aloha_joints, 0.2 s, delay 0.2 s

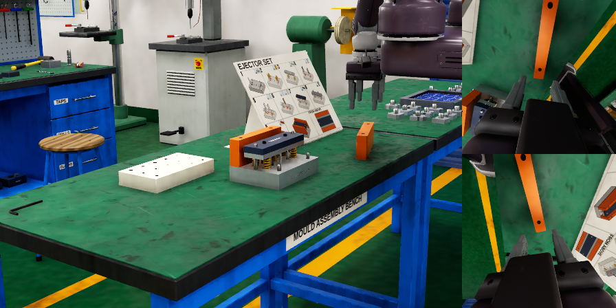R joints 28 37 38 87 2 18 -137, 393 -367 151, 0 1 -100, 96 29 1, 52. L joints -55 58 23 58 0 41 -18, 348 -225 153, 0 0 -100, -96 -28 0, 52. Torso joints 903. Base. Camera -441 1491 487, 57 -78 -25, -81 -59 -2
[-0.962, 1.021, 0.397, 1.012, 0.000, 0.707, -0.321, 0.55, 0.495, 0.647, 0.657, 1.522, 0.037, 0.317, -2.392, 0.55, 0.903, 0.000, 0.000, 0.000]

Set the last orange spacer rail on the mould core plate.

[-0.963, 1.053, 0.396, 0.993, 0.003, 0.696, -0.314, 0.55, 0.490, 0.681, 0.664, 1.500, 0.021, 0.291, -2.380, 0.55, 0.903, 0.000, 0.000, 0.000]
